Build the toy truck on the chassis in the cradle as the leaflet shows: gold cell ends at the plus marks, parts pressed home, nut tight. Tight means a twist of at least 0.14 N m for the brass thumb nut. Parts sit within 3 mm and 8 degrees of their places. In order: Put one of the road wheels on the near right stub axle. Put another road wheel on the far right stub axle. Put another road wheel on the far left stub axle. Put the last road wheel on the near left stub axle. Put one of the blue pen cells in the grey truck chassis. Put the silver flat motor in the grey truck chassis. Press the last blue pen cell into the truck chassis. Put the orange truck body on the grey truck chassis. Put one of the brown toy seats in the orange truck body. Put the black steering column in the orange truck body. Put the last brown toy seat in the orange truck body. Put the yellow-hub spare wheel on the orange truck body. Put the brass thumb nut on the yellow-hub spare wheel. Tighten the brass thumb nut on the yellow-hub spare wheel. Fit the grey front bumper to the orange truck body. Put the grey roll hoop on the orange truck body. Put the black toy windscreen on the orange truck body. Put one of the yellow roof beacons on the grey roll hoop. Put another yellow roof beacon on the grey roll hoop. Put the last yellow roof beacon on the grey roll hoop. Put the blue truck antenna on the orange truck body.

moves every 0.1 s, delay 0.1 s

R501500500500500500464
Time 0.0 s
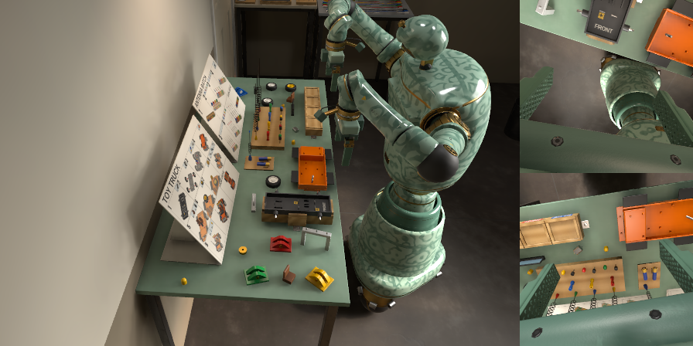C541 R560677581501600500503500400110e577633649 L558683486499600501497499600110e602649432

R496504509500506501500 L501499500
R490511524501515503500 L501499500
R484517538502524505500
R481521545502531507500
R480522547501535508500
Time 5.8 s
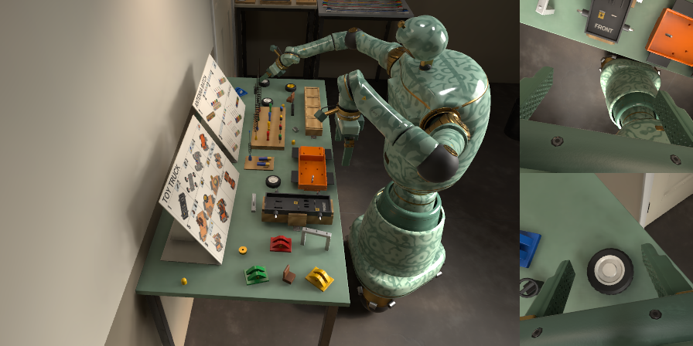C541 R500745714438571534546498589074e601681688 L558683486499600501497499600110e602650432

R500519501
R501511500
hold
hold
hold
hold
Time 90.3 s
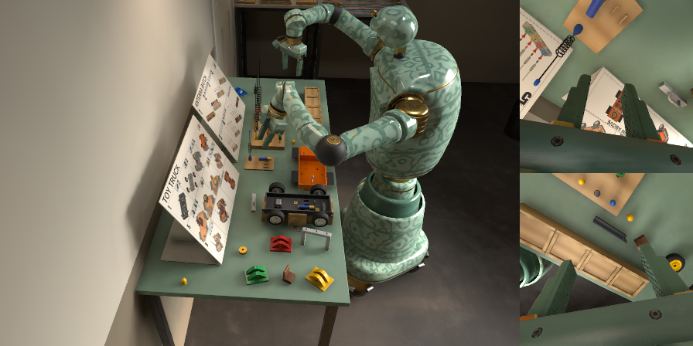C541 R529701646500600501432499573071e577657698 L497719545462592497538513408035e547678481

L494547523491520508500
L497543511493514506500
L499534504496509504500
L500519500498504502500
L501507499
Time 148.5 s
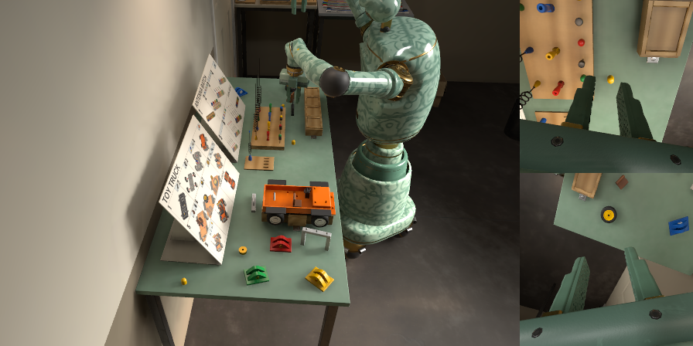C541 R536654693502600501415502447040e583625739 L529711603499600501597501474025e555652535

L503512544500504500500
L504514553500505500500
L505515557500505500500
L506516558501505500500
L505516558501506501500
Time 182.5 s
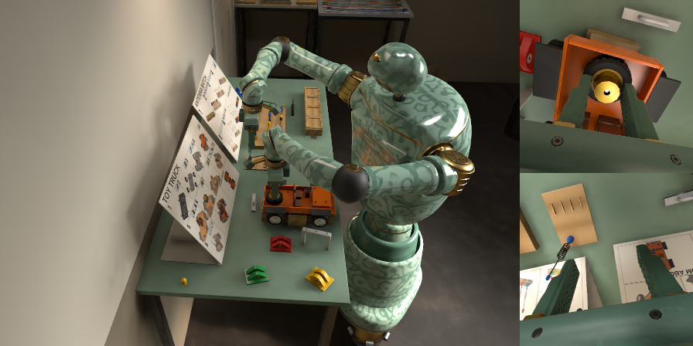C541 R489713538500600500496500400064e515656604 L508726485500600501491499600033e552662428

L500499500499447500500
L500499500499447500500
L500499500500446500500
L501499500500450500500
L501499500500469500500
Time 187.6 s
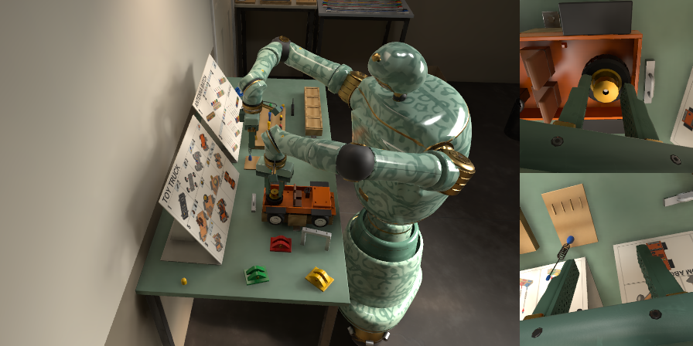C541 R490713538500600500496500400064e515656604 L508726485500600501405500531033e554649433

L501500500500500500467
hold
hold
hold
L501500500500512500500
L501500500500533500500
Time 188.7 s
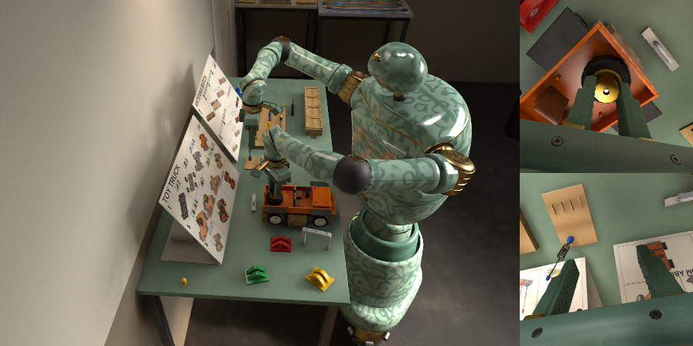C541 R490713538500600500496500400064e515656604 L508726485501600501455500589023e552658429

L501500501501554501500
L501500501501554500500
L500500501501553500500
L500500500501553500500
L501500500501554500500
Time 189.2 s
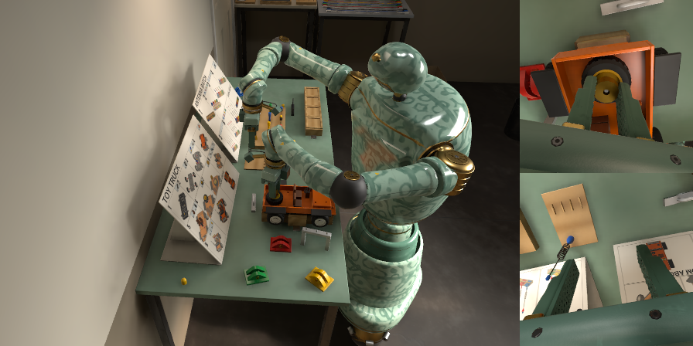C541 R490713538500600500496500400064e515656604 L508726485500600500558500582023e551670427

L501500500500542500500
L501500501500521500500
hold
hold
L501500500500500500510
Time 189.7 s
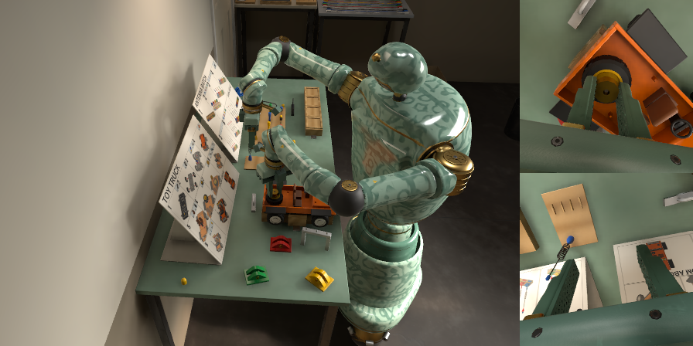C541 R490713538500600500496500400064e515656604 L508726485500600500589500545023e551673426

hold
hold
hold
L500499500500496500500
L500499500500478500500
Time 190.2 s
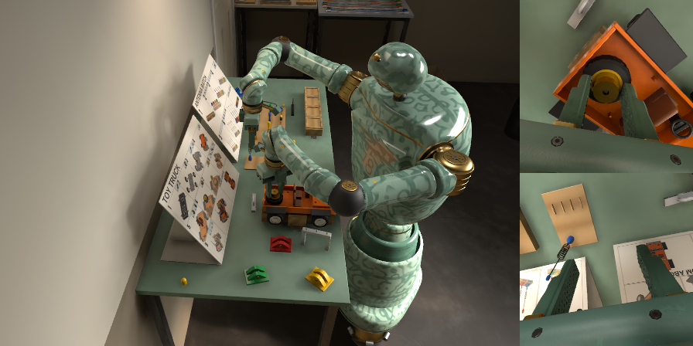C541 R490713538500600500496500400064e515656604 L508727485500600500589500545033e551673426

L500500500500458500500
L501500500500448500500
L501499500500447500500
L501499500500447500500
L500499500500446500500
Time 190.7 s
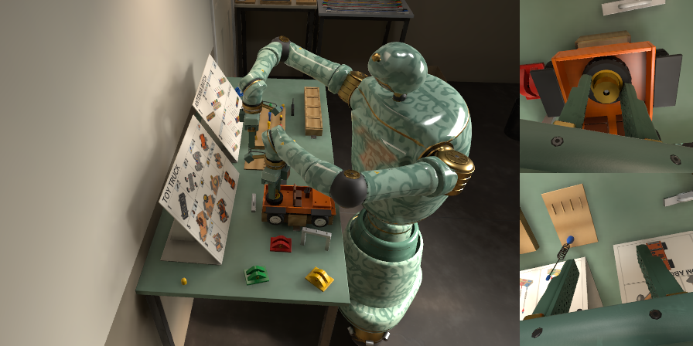C541 R490713538500600500496500400064e515656604 L508727485500600500530500595033e552666427

L500499500500446500500
L501499500500447500500
L501499500500447500500
L501499500500446500500
L500499500500446500500
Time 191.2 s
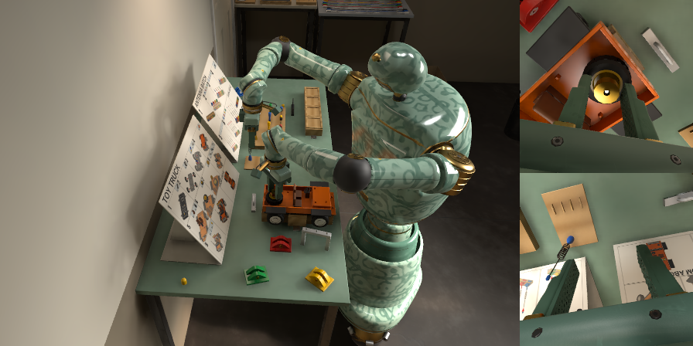C541 R490713538500600500496500400064e515656604 L508727485500600500430500571033e553654431

L500499500500450500500
L501499500500468500500
L501499500
hold
hold
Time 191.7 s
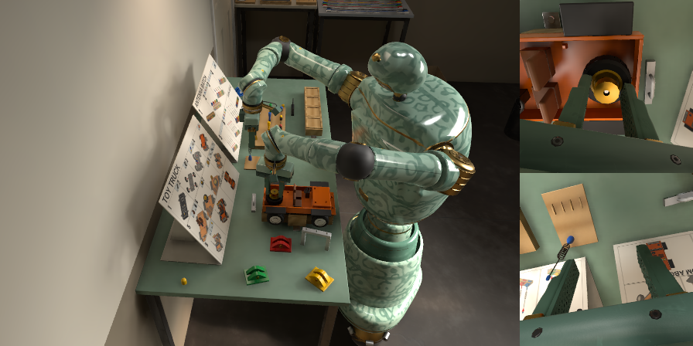C541 R490713538500600500496500400064e515656604 L508727485500600501405500531033e554649433

L501499500500500500467
hold
hold
hold
L500500501500512500500
L500500501500533500500
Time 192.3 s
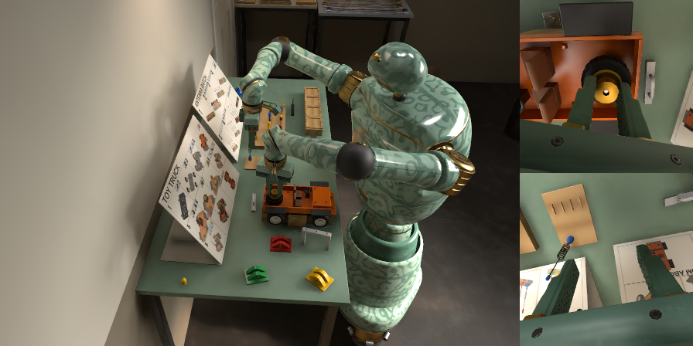C541 R490713538500600500496500400064e515656604 L508727485500600501405500532023e554650433

L501500500501548500500
L501500500501553500500
L501500500501554500500
L501500501501554500500
L501500501501554500500
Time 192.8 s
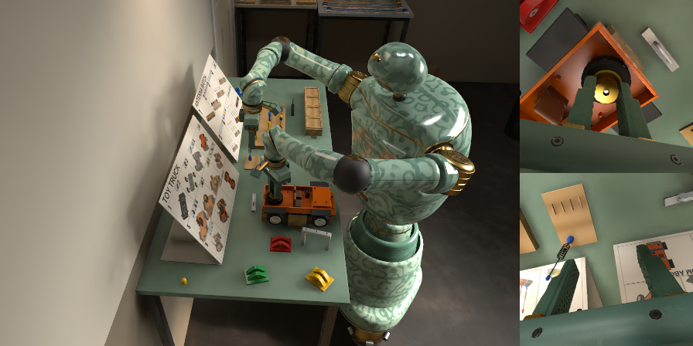C541 R490713538500600500496500400064e515656604 L508727485500600500455500589023e552658429

L501500501501554500500
L501500501501554500500
L501500500501554500500
L501500500501553500500
L501500500501553500500
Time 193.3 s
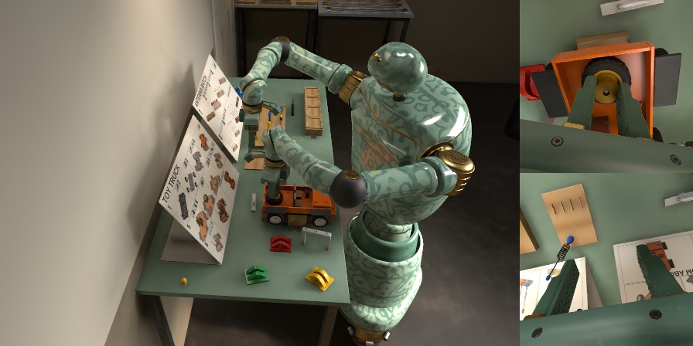C541 R490713538500600500496500400064e515656604 L508727485500600500550500587023e551668427

L501500500501542500500
L501500500501521500500
L501500500500506500500
hold
hold
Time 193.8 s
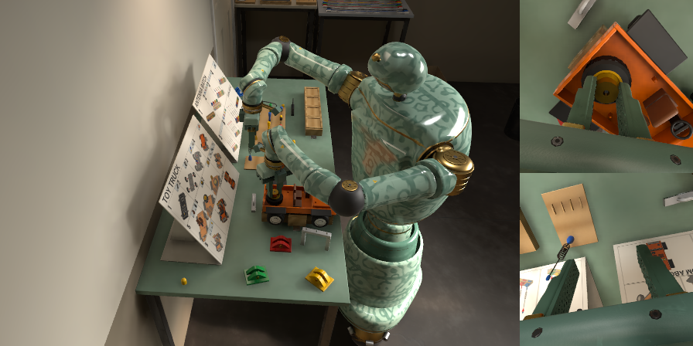C541 R490713538500600500496500400064e515656604 L508727485500600500589500545023e551673426

L501500500501499499510
hold
L500500500500500500500
hold
L501499501500497500500
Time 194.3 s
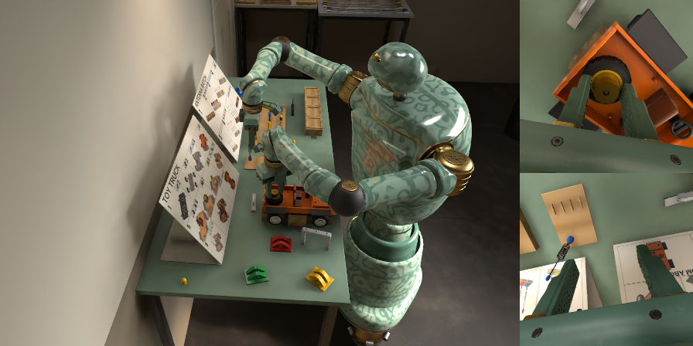C541 R490713537500600500496500400064e515656604 L508727485500600501589500545033e551673427

L501499500500478500500e500496500
L501499500500458500500
L501499500500448500500
L500499500500447500500
L500499500500446500500
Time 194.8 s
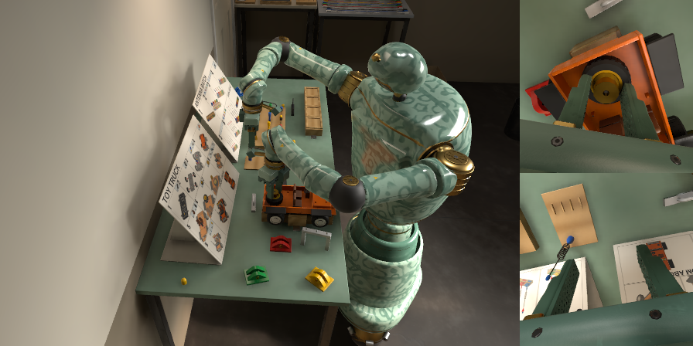C541 R490713538500600500496500400064e515656604 L508727485500600501548499588033e552667427

L500499500500446500500
L501499500500446500500
L501499500500447500500
L501499500500447500500
L500499500500446500500
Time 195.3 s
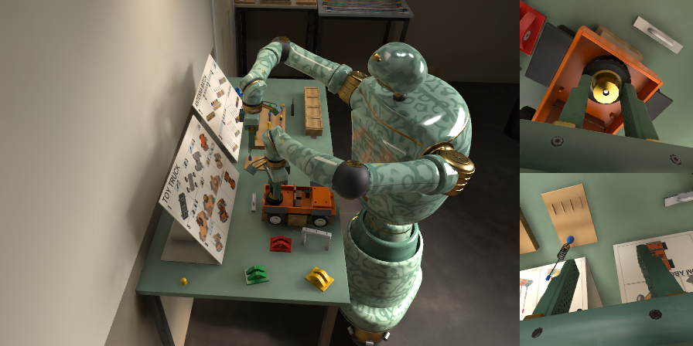C541 R490713538500600500496500400064e515656604 L508727485500600501463499593033e552659429

L501499500500446499500
L501499500500450499500
L500499500500468500500
hold
hold
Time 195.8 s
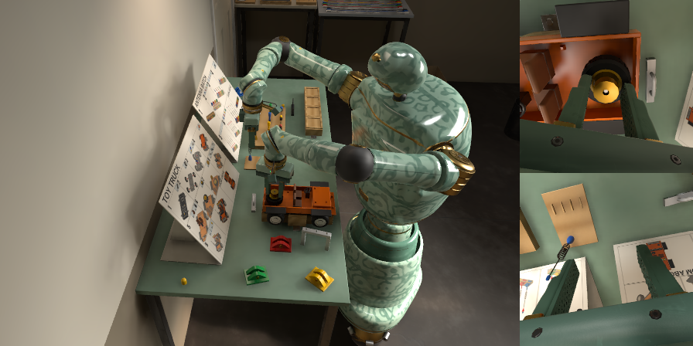C541 R490713538500600500496500400064e515656604 L508727485500600501405500531033e554650433

hold
L501500500500500500467
hold
hold
hold
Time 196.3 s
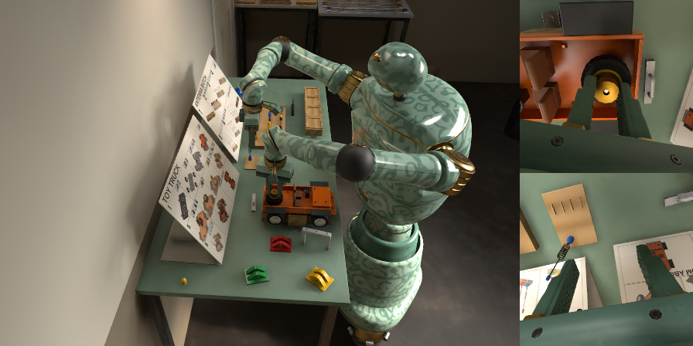C541 R490713538500600500496500400064e515656604 L508727485500600501405500530023e554650433

L501500500500512500500
L501500500500533500500
L501500500500548500500
L501500500500553500500
L501500500500554500500
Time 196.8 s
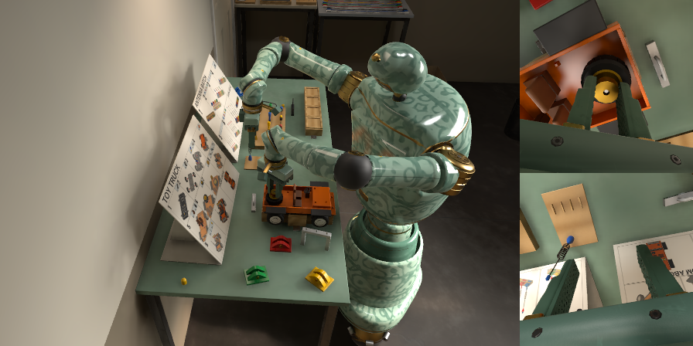C541 R490713538500600500496500400064e515656604 L508727485500600501431500573023e553654431

L501500500500554500500
L500500500501554500500
L500500501501554500500
L501500501501553500500
L501500501501553500500
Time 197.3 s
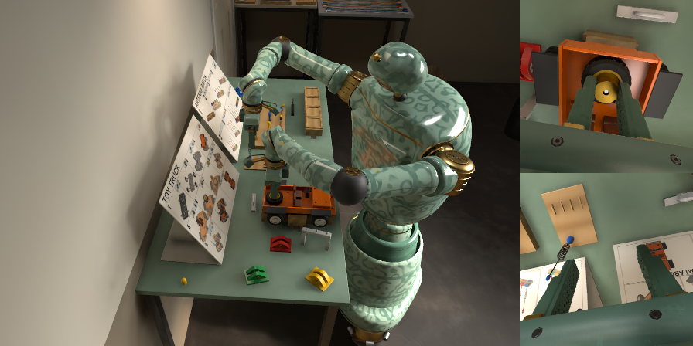C541 R490713537500600500496500400064e515656604 L508727485500600500522500597023e552664428

L501500500501554500500
L501500500501554500500
L501500500501542500500
L501500501501521500500
hold
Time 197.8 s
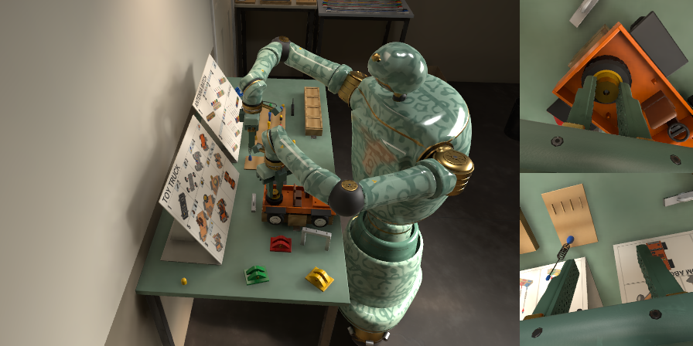C541 R490713538500600500496500400064e515656604 L508727485500600500588500547023e551673426

hold
L501500500500500500510
hold
hold
hold
L500499500500496500500
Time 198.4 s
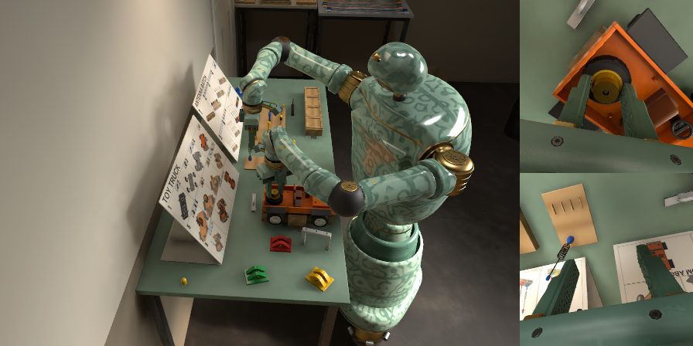C541 R490713538500600500496500400064e515656604 L508727485500600500589500545033e551674426

L500499500500478500500
L500499500500458500500
L501500500500448500500
L501499500500447500500
L501499500500447500500
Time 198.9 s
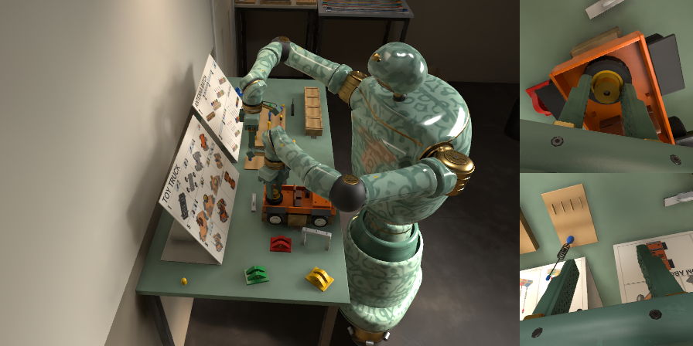C541 R490713538500600500496500400064e515656604 L508727485500600500548500588033e552666427

L500499500500446500500
L501499500500446500500
L501499500500446500500
L501499500500447500500
L500499500500447500500
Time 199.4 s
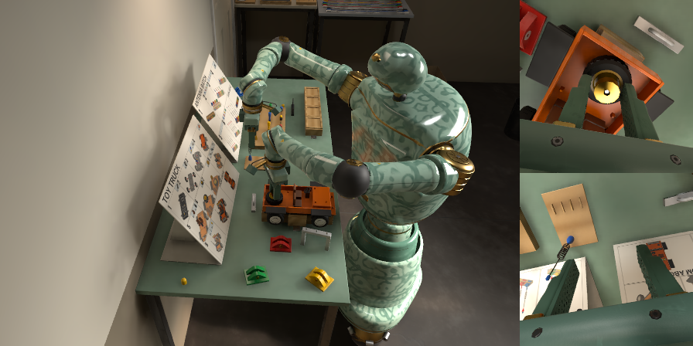C541 R490713538500600500496500400064e515656604 L508727485500600500462500593033e552658429

L500499500500447500500
L501499500500450500500
L501499500500468500500
L500499500500488500500
hold
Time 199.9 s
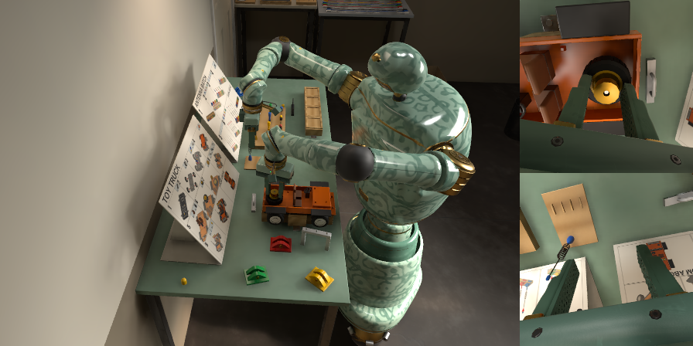C541 R490713538500600500496500400064e515656604 L508727485500600501405500531033e554649433

hold
L501500500500500500467
hold
hold
hold
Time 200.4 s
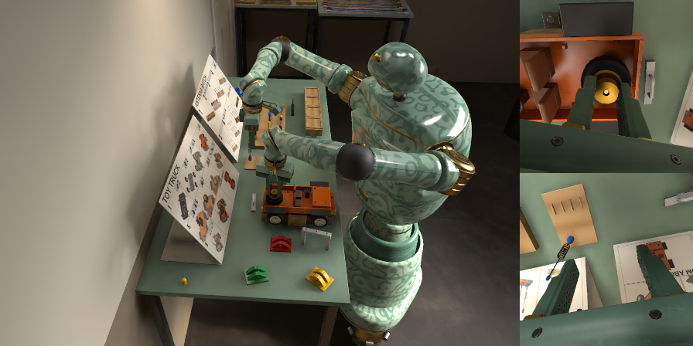C541 R490713538500600500496500400064e515656604 L508727485500600501405500530023e554650433

L501500500500504500500
L501500500500522500500
L501500500500542500500
L501500500501552500500
L501500500501554500500
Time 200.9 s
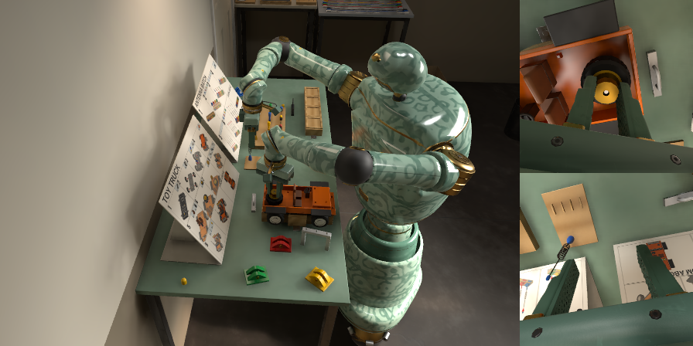C541 R490713538500600500496500400064e515656604 L508727485500600500418500558023e553653432

L501500501500554500500
L501500501501554500500
L501500501501553500500
L501500500501554500500
L501500500501554500500
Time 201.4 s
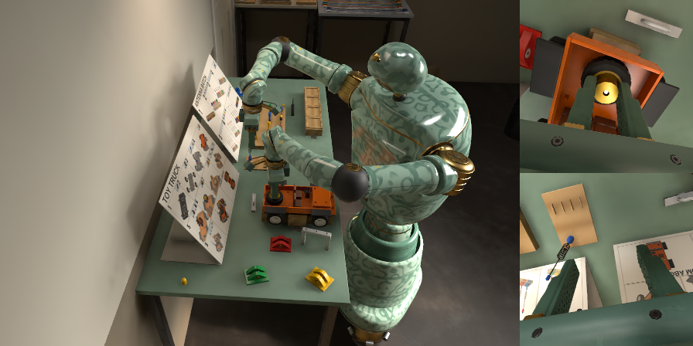C541 R490713538500600500496500400064e515656604 L508727485500600500503500600023e552663428

L501500500501554500500
L501500501501554500500
L501500501501550500500
L501500500501531500500e499515499
L501500500500512500500
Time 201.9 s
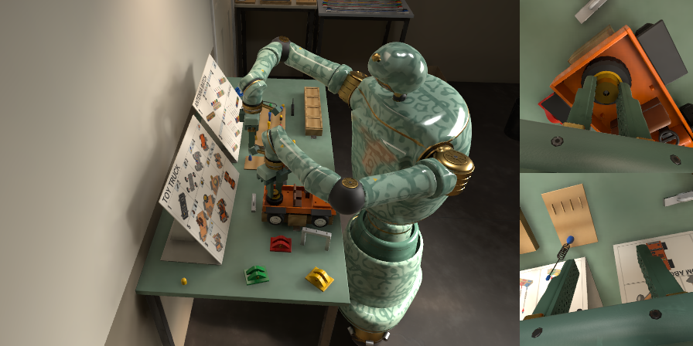C541 R490713538500600500496500400064e515656604 L508727485500600500584500554023e551672426

hold
hold
L501500500500499500510
hold
hold
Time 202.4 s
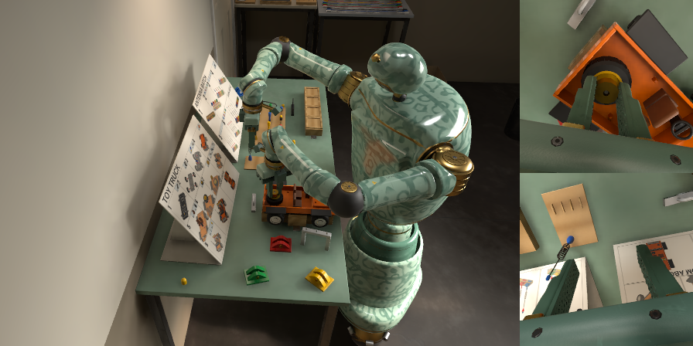C541 R490713538500600500496500400064e515656604 L508727485500600500589500545033e551674426

hold
L500499500500488500500
L500499500500468500500
L500499500500452500500
L501499500500447500500
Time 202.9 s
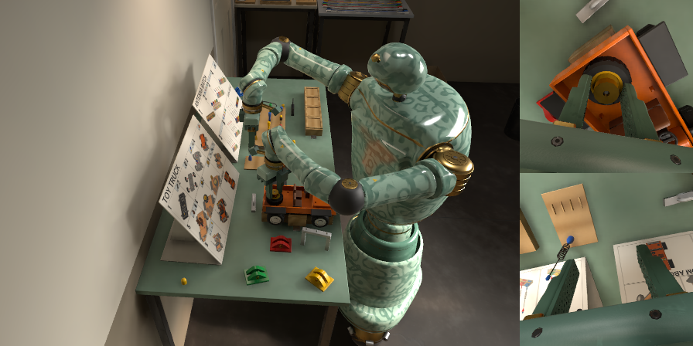C541 R490713538500600500496500400064e515656604 L508727485500600500572500570033e551672426

L501499500500446500500
L501500500500447500500
L501500500500447500500
L501499500500446500500
L500499500500446500500
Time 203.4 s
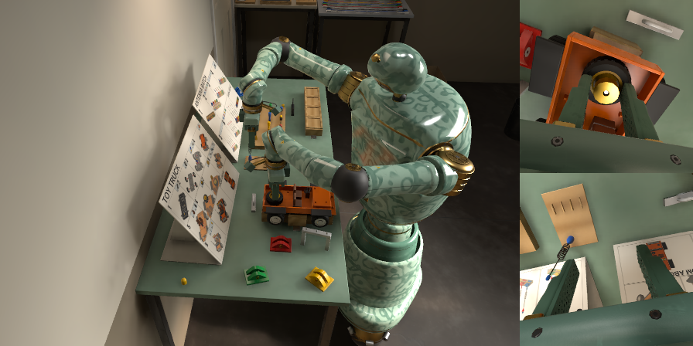C541 R490713538500600500496500400064e515656604 L508727485500600500482500598033e552662428

L500499500500446500500
L501499500500447500500
L501499500500447500500
L501499500500458500500
L500499500500479500500
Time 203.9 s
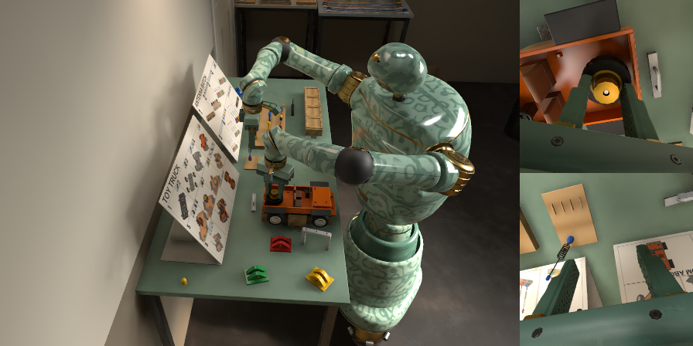C541 R490713538500600500496500400064e515656604 L508727485500600500409500540033e553652432

hold
hold
hold
L501499500500500500467
hold
hold
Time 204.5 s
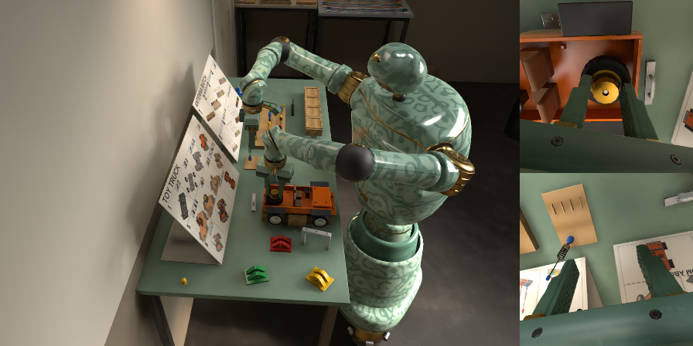C541 R490713538500600500496500400064e515656604 L508727485500600500405500531023e553650433

hold
L501499500500512500500
L501500500501533500500
L501500501501548500500
L500500500501553500500
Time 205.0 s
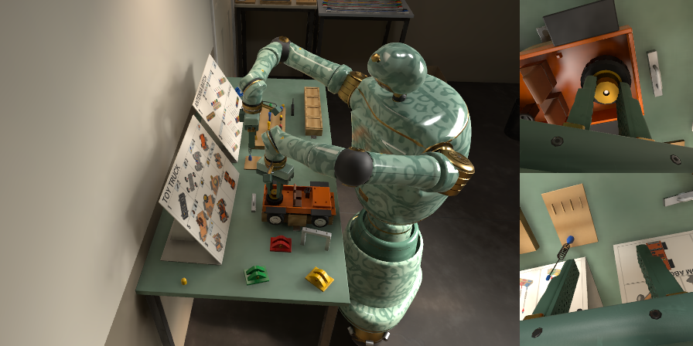C541 R490713538500600500496500400064e515656604 L508727485500600500425500566023e553654431

L500500500501553500500
L501500500501553500500
L501500500501554500500
L501500501501554500500
L501500501501554500500
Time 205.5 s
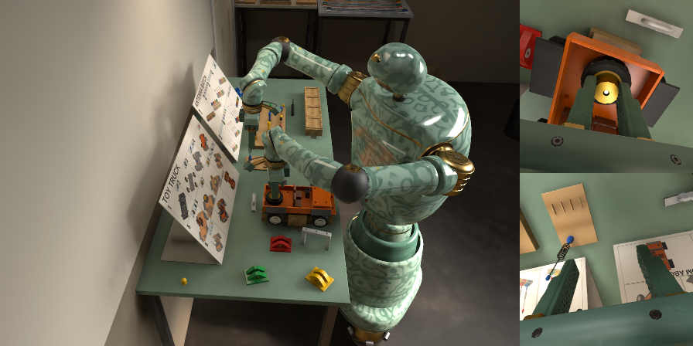C541 R490713538500600500496500400064e515656604 L508727485500600500503500600023e552662428

L501500501501554500500
L501500501501554500500
L501500501501554500500
L501500500501542500500
L501500500501521500500
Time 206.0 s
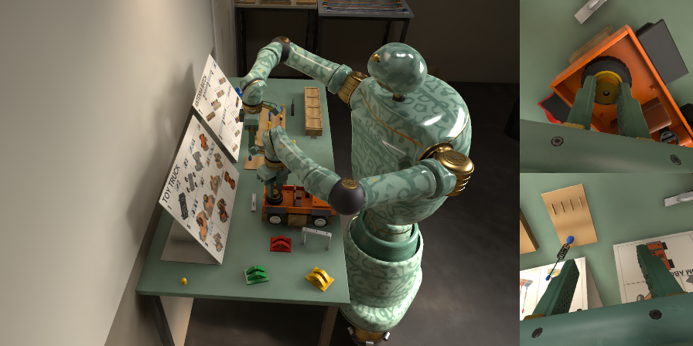C541 R490713538500600500496500400064e515656604 L508727485500600500584500554023e551672427

hold
hold
L501500500500500500510
hold
hold
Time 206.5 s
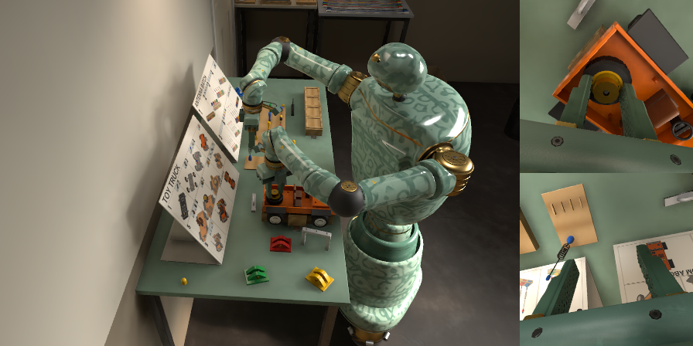C541 R490713538500600500496500400064e515656604 L508727485500600500589500545033e551674426

L500499500
L500499500500496500500
L500499500500478500500
L501499500500458500500
L501499500500448500500e501485501
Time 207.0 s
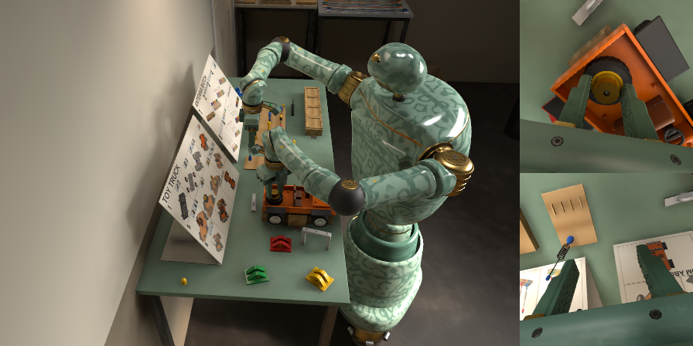C541 R490713538500600500496500400064e515656604 L508727485500600500578500563033e551673426

L501499500500447500500
L500500500500446500500
L500500500500446500500
L501499500500447500500
L501499500500447500500
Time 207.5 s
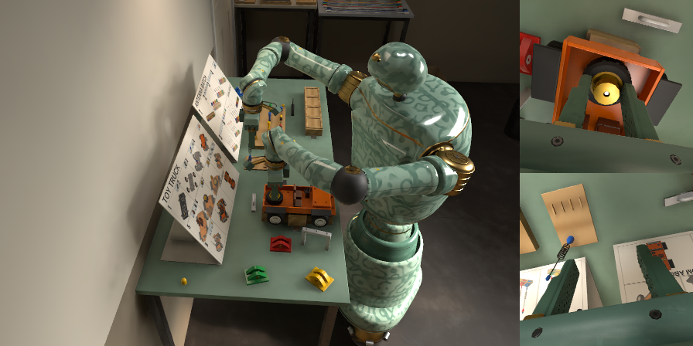C541 R490713538500600500496500400064e515656604 L508727485500600500481500598033e552661428

L501499501500446500500
L500499500500446500500
L501499500500447500500
L501499500500450500500
L501499500500468500500
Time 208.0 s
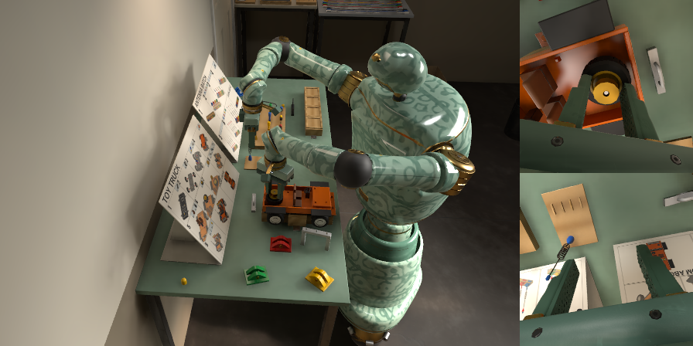C541 R490713538500600500496500400064e515656604 L508727485500600500412500548033e553653431

hold
hold
L500499500
L500499500500500500467
hold
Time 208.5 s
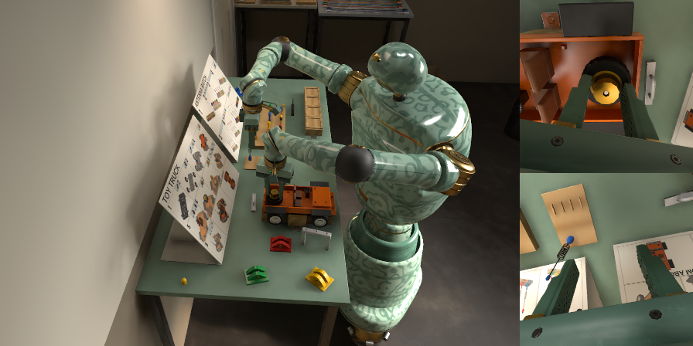C541 R490713538500600500496500400064e515656604 L508727485500600501405500531033e553651433

hold
hold
L501500500500504500500
L501500500500522500500
L501500500500542500500
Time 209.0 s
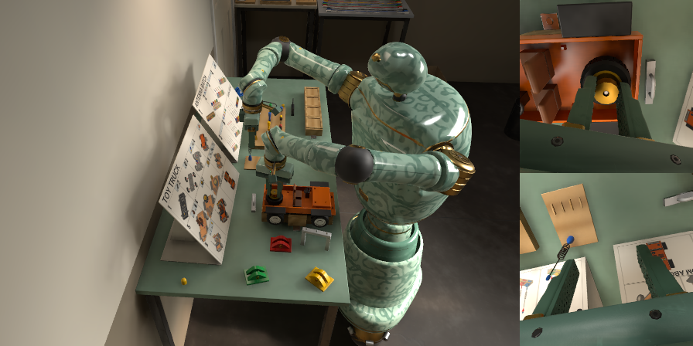C541 R490713538500600500496500400064e515656604 L508727485500600500409500543023e553652432

L501500500501552500500
L501500500501553500500
L501500501501554500500
L501500501501554500500
L501500501501554500500
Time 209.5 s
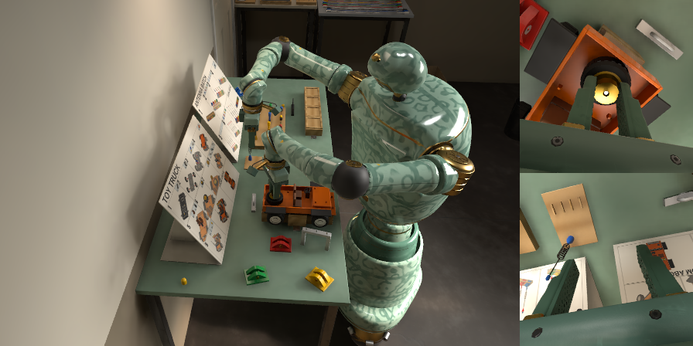C541 R490713538500600500496500400064e515656604 L508727485500600500474500597023e552660429

L501500501501553500500
L501500501501553500500
L501500501501553500500
L501500500501554500500
L501500500501551500500
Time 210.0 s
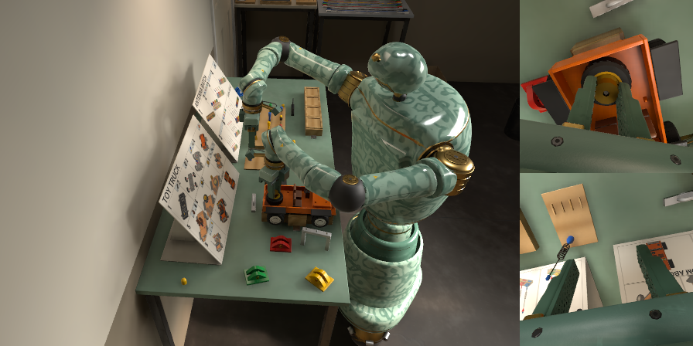C541 R490713538500600500496500400064e515656604 L508727485500600500566500576023e551670427

L501500500501532500500
hold
hold
hold
L501500500500500500510
hold
